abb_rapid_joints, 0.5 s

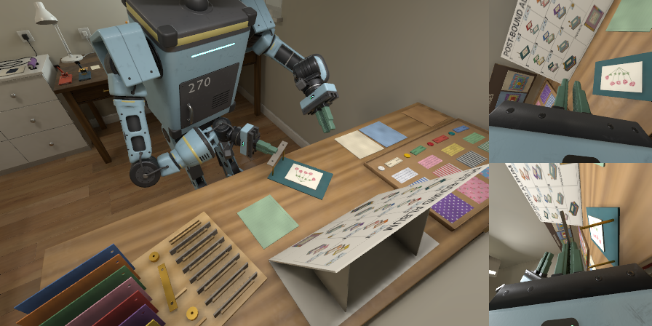R joints 37 21 -73 122 -54 -66 -19, 417 10 89, 96 27 -8, -8 0 -100, 3. L joints 62 40 -44 128 -151 72 -29, 531 127 184, 76 -36 -54, -62 -13 -78, 10. Torso joints 456. Base. Camera 803 -449 600, -55 47 -69, 67 74 -3
T_ROB_R: MoveAbsJ [37.3,20.8,-72.6,121.9,-54.4,-65.6,-18.5], vmax, fine, tool0;
T_ROB_R: g_MoveTo 2.9;
T_ROB_L: MoveAbsJ [61.9,39.7,-44.5,128.0,-150.7,72.1,-28.9], vmax, fine, tool0;
T_ROB_L: g_MoveTo 10.5;
Set_torso [455.8];
Set_base [0.0,0.0,0.0];

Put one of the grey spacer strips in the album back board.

T_ROB_R: MoveAbsJ [35.6,18.2,-74.5,116.2,-64.0,-64.7,-13.4], vmax, fine, tool0;
T_ROB_R: g_MoveTo 0.5;
T_ROB_L: MoveAbsJ [61.8,39.7,-44.5,128.0,-150.7,72.0,-28.9], vmax, fine, tool0;
